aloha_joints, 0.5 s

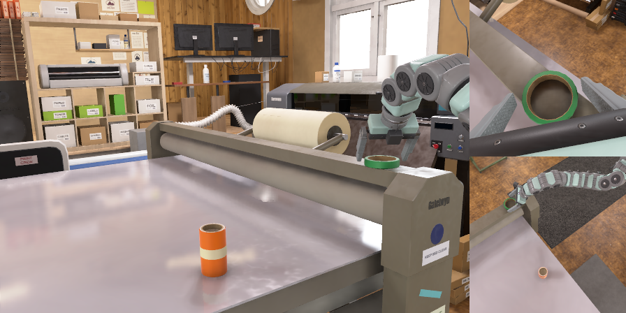R joints -8 13 32 18 36 -28 -156, 764 -345 239, 53 -39 -75, -60 -80 -1, 110. Torso joints 470. Base. Camera 53 551 458, 84 -50 -19, -52 -85 -3
[-0.146, 0.226, 0.553, 0.320, 0.623, -0.481, -2.720, 1.00, 0.470, 0.000, 0.000, 0.000]

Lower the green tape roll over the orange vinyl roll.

[-0.098, 0.231, 0.509, 0.327, 0.558, -0.482, -2.730, 0.64, 0.468, 0.000, 0.000, 0.000]
